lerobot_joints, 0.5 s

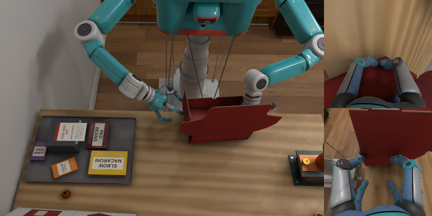R joints 62 53 -58 88 -66 57 -105, 519 -124 908, 3 74 -68, 76 -45 -46, 76, tips 0 -46 123, 44 0 123, 0 44 123, -43 0 123. L joints 64 43 -66 99 -135 76 117, 562 169 842, 51 -1 -86, 58 74 34, 14, tips 0 10 120, 9 0 119, 0 -18 119, -13 0 121. Torso joints 403. Base. Camera 1109 -151 1899, -51 -2 -86, -3 100 0
{"right_j1.pos": 62.3, "right_j2.pos": 52.5, "right_j3.pos": -58.0, "right_j4.pos": 88.1, "right_j5.pos": -66.1, "right_j6.pos": 56.7, "right_j7.pos": -105.1, "right_grip.pos": 60, "right_thumb_x.pos": 0.0, "right_thumb_y.pos": -46.0, "right_thumb_z.pos": 123.1, "right_index_x.pos": 43.8, "right_index_y.pos": 0.0, "right_index_z.pos": 123.3, "right_middle_x.pos": 0.0, "right_middle_y.pos": 43.5, "right_middle_z.pos": 123.3, "right_ring_x.pos": -43.3, "right_ring_y.pos": 0.0, "right_ring_z.pos": 123.3, "left_j1.pos": 64.3, "left_j2.pos": 43.3, "left_j3.pos": -65.7, "left_j4.pos": 99.0, "left_j5.pos": -134.5, "left_j6.pos": 76.3, "left_j7.pos": 117.4, "left_grip.pos": 11, "left_thumb_x.pos": 0.0, "left_thumb_y.pos": 9.5, "left_thumb_z.pos": 119.5, "left_index_x.pos": 9.0, "left_index_y.pos": 0.0, "left_index_z.pos": 119.0, "left_middle_x.pos": 0.0, "left_middle_y.pos": -17.9, "left_middle_z.pos": 118.5, "left_ring_x.pos": -13.2, "left_ring_y.pos": 0.0, "left_ring_z.pos": 121.2, "t1.pos": 403.4, "forward.pos": 0.0, "left.pos": 0.0, "turn_left.pos": 0.0}

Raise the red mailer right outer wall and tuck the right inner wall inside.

{"right_j1.pos": 66.5, "right_j2.pos": 48.4, "right_j3.pos": -57.6, "right_j4.pos": 77.8, "right_j5.pos": -63.2, "right_j6.pos": 63.9, "right_j7.pos": -108.7, "right_grip.pos": 67, "right_thumb_x.pos": 0.0, "right_thumb_y.pos": -50.6, "right_thumb_z.pos": 123.0, "right_index_x.pos": 47.9, "right_index_y.pos": 0.0, "right_index_z.pos": 123.3, "right_middle_x.pos": 0.0, "right_middle_y.pos": 47.4, "right_middle_z.pos": 123.3, "right_ring_x.pos": -47.3, "right_ring_y.pos": 0.0, "right_ring_z.pos": 123.3, "left_j1.pos": 63.9, "left_j2.pos": 42.1, "left_j3.pos": -66.9, "left_j4.pos": 97.9, "left_j5.pos": -136.0, "left_j6.pos": 76.2, "left_j7.pos": 117.1, "left_grip.pos": 0, "left_thumb_x.pos": 0.0, "left_thumb_y.pos": -6.3, "left_thumb_z.pos": 109.1, "left_index_x.pos": -14.0, "left_index_y.pos": 0.0, "left_index_z.pos": 101.4, "left_middle_x.pos": 0.0, "left_middle_y.pos": -0.4, "left_middle_z.pos": 108.8, "left_ring_x.pos": 15.9, "left_ring_y.pos": 0.0, "left_ring_z.pos": 99.0, "t1.pos": 403.1, "forward.pos": 0.0, "left.pos": 0.0, "turn_left.pos": 0.0}
